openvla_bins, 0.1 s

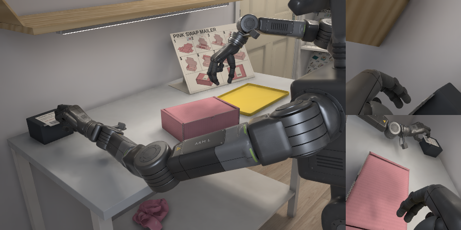R 187 -129 1282, 7 95 31, -97 13 -20, 34, tips 15 22 125, 24 72 125, 6 71 125, -10 40 66, -21 39 60. L -381 23 1187, -80 25 55, 35 93 8, 30, tips 15 -24 124, 24 -69 125, 6 -69 125, -10 -40 66, -21 -39 59. Base. Camera 549, -5 -92 -39

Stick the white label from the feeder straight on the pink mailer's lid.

128 128 128 128 128 128 93 128 128 128 128 128 128 128 128 128 128 128 128 128 128 128 126 127 129 128 128 128 64 128 124 128 127 131 127 128 131 128 128 128 128 128 128 128 128 128 128
